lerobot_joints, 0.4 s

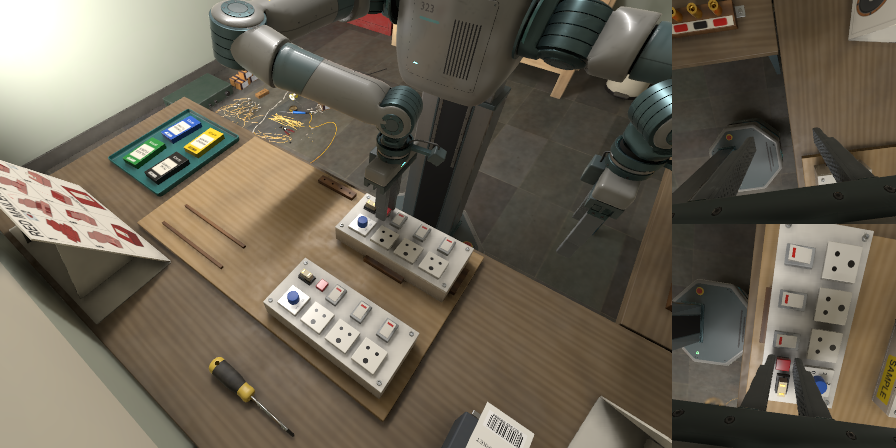R joints 96 7 -100 111 -89 79 13, 459 70 84, 1 0 -100, 100 0 1, 28. L joints 129 85 -120 139 99 -93 -37, 363 417 166, 0 0 -100, 100 0 0, 90. Torso joints 707. Base. Camera 950 320 727, -48 -39 -79, -60 80 -3
{"right_j1.pos": 95.5, "right_j2.pos": 7.1, "right_j3.pos": -100.3, "right_j4.pos": 111.2, "right_j5.pos": -89.0, "right_j6.pos": 79.3, "right_j7.pos": 13.5, "right_grip.pos": 22, "left_j1.pos": 129.1, "left_j2.pos": 84.9, "left_j3.pos": -120.0, "left_j4.pos": 138.6, "left_j5.pos": 98.7, "left_j6.pos": -93.5, "left_j7.pos": -36.8, "left_grip.pos": 70, "t1.pos": 706.8, "forward.pos": 0.0, "left.pos": 0.0, "turn_left.pos": 0.0}

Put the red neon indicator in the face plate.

{"right_j1.pos": 96.4, "right_j2.pos": 7.3, "right_j3.pos": -99.4, "right_j4.pos": 111.2, "right_j5.pos": -87.7, "right_j6.pos": 79.9, "right_j7.pos": 13.3, "right_grip.pos": 22, "left_j1.pos": 129.1, "left_j2.pos": 84.8, "left_j3.pos": -120.0, "left_j4.pos": 138.6, "left_j5.pos": 98.7, "left_j6.pos": -93.4, "left_j7.pos": -36.8, "left_grip.pos": 70, "t1.pos": 706.8, "forward.pos": 0.1, "left.pos": -0.1, "turn_left.pos": 0.0}
